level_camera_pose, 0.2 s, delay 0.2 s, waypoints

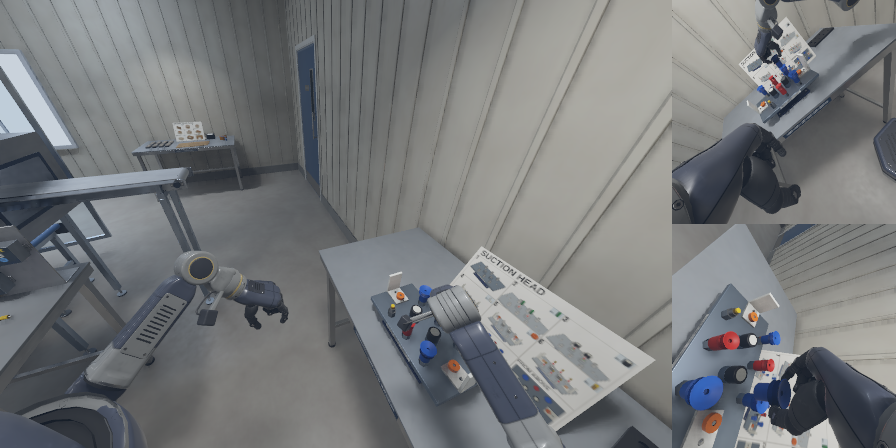R 307 537 373, 51 86 -1, 1 0 100, 23, tips 15 20 124, 15 72 125, 7 44 72, -10 40 64, -22 39 58. L -169 524 352, 0 100 0, -96 0 -27, 29, tips 15 -16 124, 15 -77 125, 6 -44 74, -10 -40 66, -21 -39 60. Base. Camera 765, 0 54 84, 100 0 0
R577634343551586499501500600023t500500500i500500500m500500500r500500500l500500500 L458631338500600500404500473029t500500500i500500500m500500500r500500500l500500500 B500500500

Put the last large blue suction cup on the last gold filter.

R560639360551586501498500600020t500502501i500497499l500500501 Li500499500m500501500 B501500500
